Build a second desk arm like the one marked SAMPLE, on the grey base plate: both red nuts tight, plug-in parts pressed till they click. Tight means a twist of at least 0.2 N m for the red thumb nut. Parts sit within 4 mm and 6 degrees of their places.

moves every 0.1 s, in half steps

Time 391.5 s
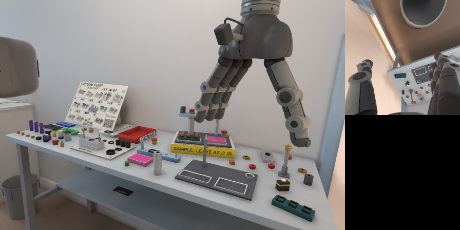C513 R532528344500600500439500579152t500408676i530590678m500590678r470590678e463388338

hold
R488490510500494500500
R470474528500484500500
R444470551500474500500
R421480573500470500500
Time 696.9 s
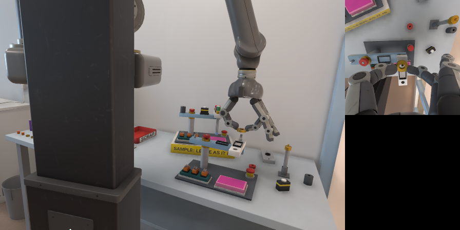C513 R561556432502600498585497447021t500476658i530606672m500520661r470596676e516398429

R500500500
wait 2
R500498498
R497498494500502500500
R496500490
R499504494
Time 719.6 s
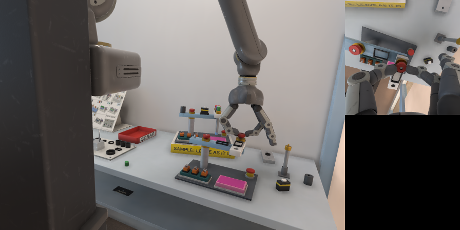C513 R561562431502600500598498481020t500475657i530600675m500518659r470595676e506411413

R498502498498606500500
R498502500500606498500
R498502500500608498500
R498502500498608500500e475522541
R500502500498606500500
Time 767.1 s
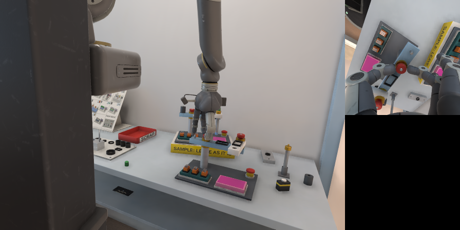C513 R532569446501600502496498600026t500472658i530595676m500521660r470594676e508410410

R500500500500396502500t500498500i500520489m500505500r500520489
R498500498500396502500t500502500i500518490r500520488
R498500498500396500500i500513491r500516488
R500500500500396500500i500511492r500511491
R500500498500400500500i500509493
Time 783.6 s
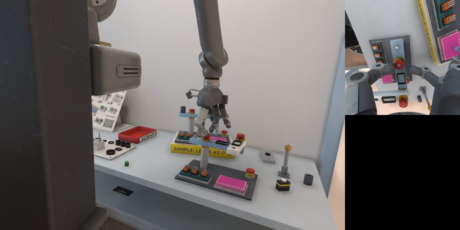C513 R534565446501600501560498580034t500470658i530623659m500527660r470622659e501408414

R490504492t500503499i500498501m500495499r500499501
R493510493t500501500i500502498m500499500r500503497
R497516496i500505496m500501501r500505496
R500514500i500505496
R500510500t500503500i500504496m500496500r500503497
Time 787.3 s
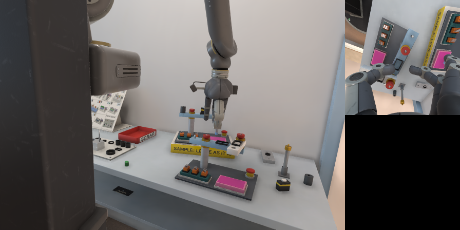C513 R542556440501600503514497599033t500471657i530612667m500527660r470612667e507403400

R595492451500528500500i500512491r500512491
R572508461498524500500r500507494
R550518473500518500500i500505496r500503497
R526520485500510500500r500502498
R509514494
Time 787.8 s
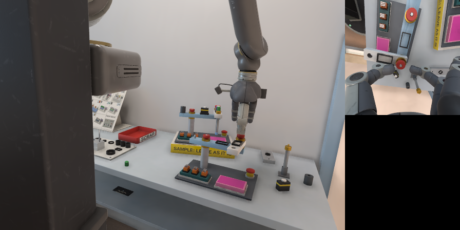C513 R560558431500600503533497594034t500470657i530624658m500527660r470624658e515407395

R500508500500500498500
hold
hold
hold
Ri500502498
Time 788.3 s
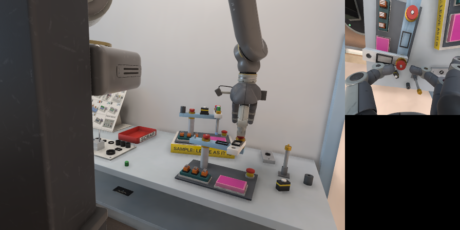C513 R560559431501600503533497594034t500470657i530623658m500527660r470625657e515408396

hold
hold
R500510500t500501500
R500518498500502500500
R500518498
R500512500
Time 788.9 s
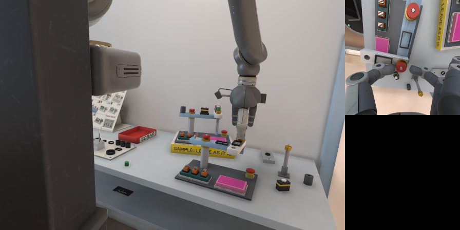C513 R560561431501600503533497594033t500470657i530623659m500527660r470625657e516410397

R498506500
hold
hold
Rt500504500i500502498m500496500
Rm500495500
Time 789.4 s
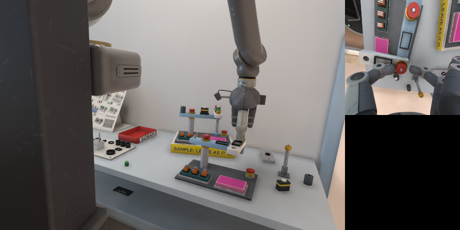C513 R560563431501600503534497594032t500471657i530623659m500526660r470625657e517410397

Rt500504500m500495500
Rt500499500m500495500
Rm500495500
Rt500498500m500495500
Rm500495500
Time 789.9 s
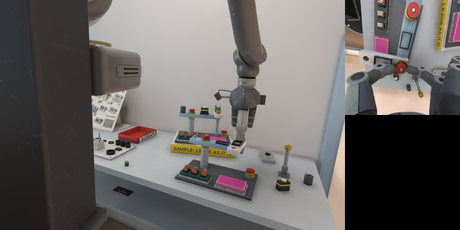C513 R560563431501600503533497594023t500472658i530622659m500518660r470625657e517410397

Rt500503499m500497498r500499501
Rt500508497i500499500m500490494r500494505
Rt500513495i500496504m500483490r500493506
R500500498t500513494i500493506m500481489r500492506
Rt500513494i500493505m500480489r500492506
Rt500513495i500493505r500492506
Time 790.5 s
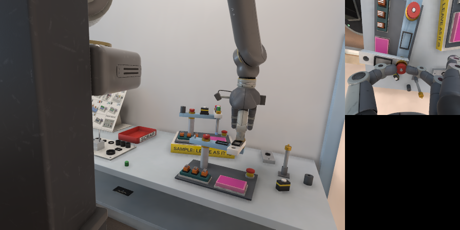C513 R560563431501600503533497594018t500475657i530615665m500517659r470616664e517410397

R502498502500498500500i500493505r500492505
R503498504i500493505r500492505
R503500506500498500500i500494504r500492505
R503500506500496500500i500498501r500492505
R503500508500496500500i500501499r500492505
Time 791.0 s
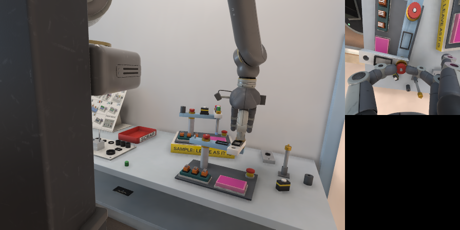C513 R560563431501600502532498595018t500475657i530606672m500517659r470605671e517411397

R505500507t500513494i500499500r500492504
R505500507500498500500i500497502m500481490
hold
Ri500496502r500497501
Ri500499500
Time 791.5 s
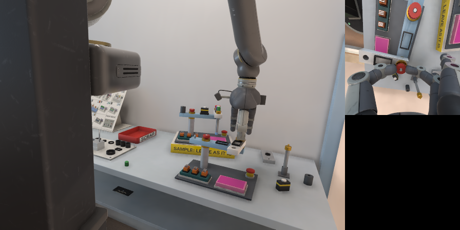C513 R560563431500600502531498595018t500475657i530602674m500516659r470595676e517411397

hold
R505500507i500498501
R506500509i500496502
hold
R506500511
Ri500497501
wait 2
Ri500498501
R506500511
hold
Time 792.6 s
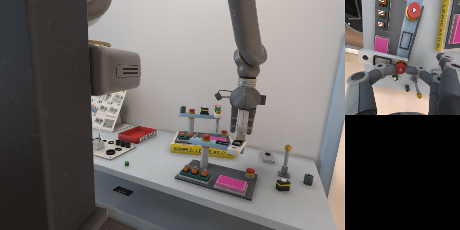C513 R560563431500600502531498595018t500474658i530595676m500515659r470594676e517411397

R506500513
hold
R508500513
Rt500515493m500483491
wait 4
R506500513
hold
hold
hold
R508500513
hold
hold
hold
Rm500484492
hold
R506500513
hold
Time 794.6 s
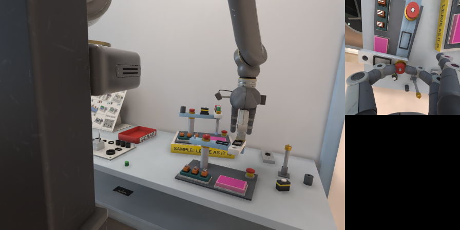C513 R560563432500600502531498595018t500473658i530595677m500515659r470594676e517411398

hold
hold
R508500513
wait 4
R506500509
R503500506
R502500502
R500500498t500512495m500488494
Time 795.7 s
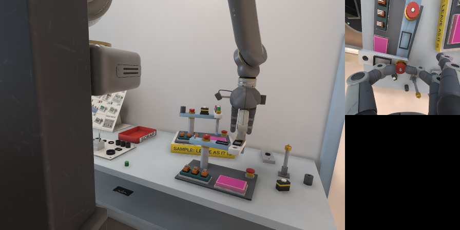C513 R561563432501600502530498595018t500473657i530595677m500515660r470594676e517411397

R500500498500496500500t500504498m500495498
R500498498t500498500m500499500
R500488498500498500500t500497500m500501500
R498476498t500496500m500502499
R492458501500496500500t500495500m500503499
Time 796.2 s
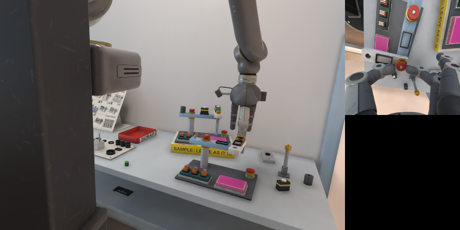C513 R560559432501600503528497596024t500471658i530595677m500518660r470594676e516409396

R481452509500492500500t500495500i500515492m500510499r500514493
R450474527500486500500t500499500i500522487m500509500r500517491
R416504543498478500500t500502500i500522486r500517490
R401526550498474500500i500515489r500516489
R407536547500476500500i500510492r500514490
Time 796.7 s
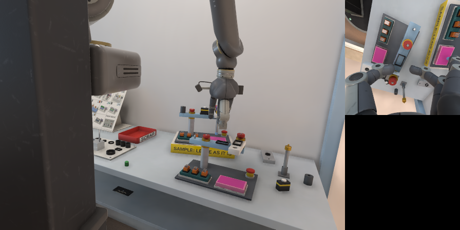C513 R541557441501600502510497599034t500470657i530619662m500527660r470616664e507403400

R429540535500480500500r500511492
R453540522500486502500i500504497
R475530510500492502500i500502498
R492516503r500502498
R500508500r500502498
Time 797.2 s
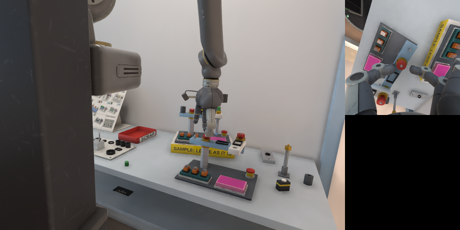C513 R532565446500600502500498600033t500470657i530624657m500527660r470623659e506407408

hold
hold
Rr500503497
hold
hold
R498508500t500501500m500499500
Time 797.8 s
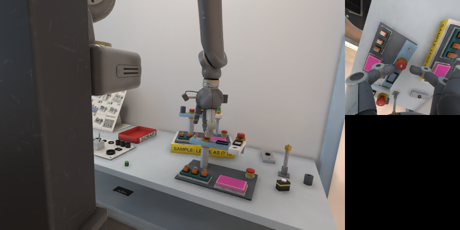C513 R532566446500600503500497600033t500470657i530624657m500527660r470622659e507408408

R498514500
R500514500
R500512500t500504500m500496500r500502498
R498508500t500504500m500495500
Rt500504500m500495500
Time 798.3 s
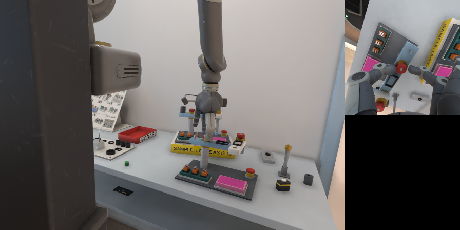C513 R532569446500600502501498600026t500473658i530624657m500523660r470622660e508410410

R500500500t500499500m500495500
Rm500495500
Rt500498500m500495500
Rt500501500m500499500
Rt500506498i500497503m500494496r500502498
Rt500511495i500493506m500487492r500498502
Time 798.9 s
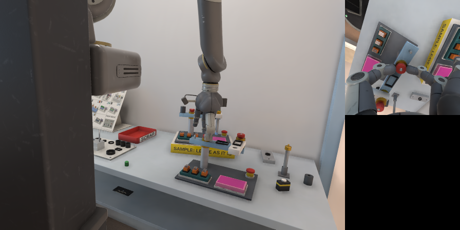C513 R532569446500600503500497600023t500472658i530624657m500518660r470621660e508410410

Rt500514494i500493506m500481489r500494505
Rt500512495i500492506r500492506
Rt500513495i500492506m500480490r500492506
R500498500500502498500i500492506r500493505
R500498500500514498500i500492505r500493505
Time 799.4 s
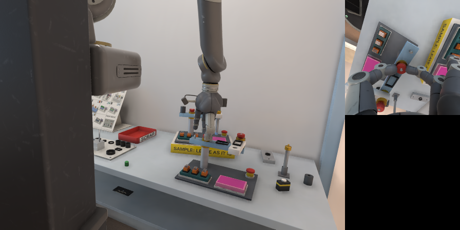C513 R532569446500600502501498600018t500475657i530612667m500517659r470612668e507410410

R500500500500530500500i500492505r500494504
R500500500500540500500i500492505r500497502
R500500500500544500500i500492505
R500500500500546500500i500492504r500499500
R502500500500546500500
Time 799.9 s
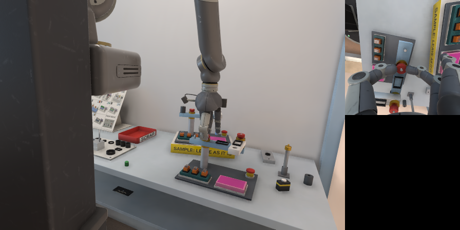C513 R532569446501600502537498593019t500475658i530600674m500518660r470606671e504410414

R500500500500542500500
R500500500500538500500t500513494i500497501r500496502
R500500502500524500500i500497501r500494503
hold
Rr500495502
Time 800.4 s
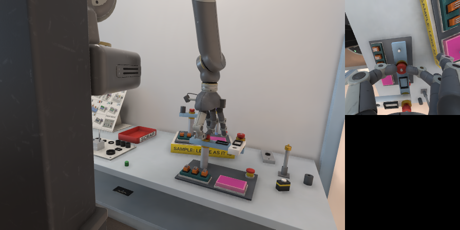C513 R532569446502600502559498581019t500475658i530595676m500518660r470600674e502410416

hold
Rt500510495m500484491
R502500500t500503499m500494498r500501500
R502498500t500499500m500501500r500503499
Rt500498500m500502500r500502499
R504496497t500497500m500503500
